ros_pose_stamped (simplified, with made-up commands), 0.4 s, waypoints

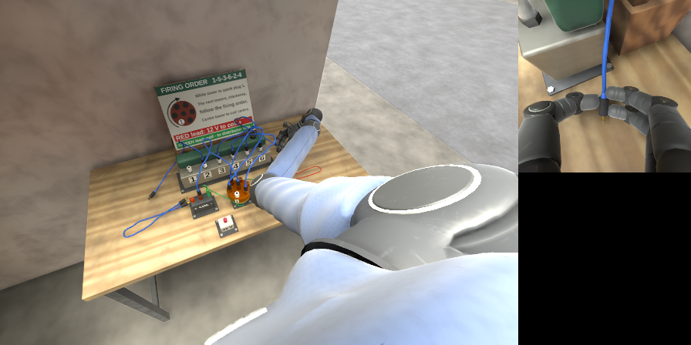R 769 -699 27, 41 44 -80, 72 -69 -1, 9, tips 0 -19 158, 15 10 160, -15 16 159. Base. Head -38 50. Camera 118 -56 898, 50 -40 -77, -62 -78 0
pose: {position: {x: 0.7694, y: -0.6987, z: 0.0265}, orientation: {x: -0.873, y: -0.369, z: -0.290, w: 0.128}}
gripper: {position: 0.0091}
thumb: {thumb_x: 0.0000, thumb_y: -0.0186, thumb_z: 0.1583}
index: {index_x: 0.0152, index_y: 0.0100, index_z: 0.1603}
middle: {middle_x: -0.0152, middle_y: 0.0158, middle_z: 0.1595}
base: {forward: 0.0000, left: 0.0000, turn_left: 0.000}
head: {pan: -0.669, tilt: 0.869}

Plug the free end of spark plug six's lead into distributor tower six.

pose: {position: {x: 0.7695, y: -0.6982, z: 0.0459}, orientation: {x: -0.873, y: -0.370, z: -0.290, w: 0.129}}
gripper: {position: 0.0000}
thumb: {thumb_x: 0.0000, thumb_y: -0.0115, thumb_z: 0.1553}
index: {index_x: 0.0152, index_y: 0.0036, index_z: 0.1573}
middle: {middle_x: -0.0152, middle_y: 0.0113, middle_z: 0.1574}
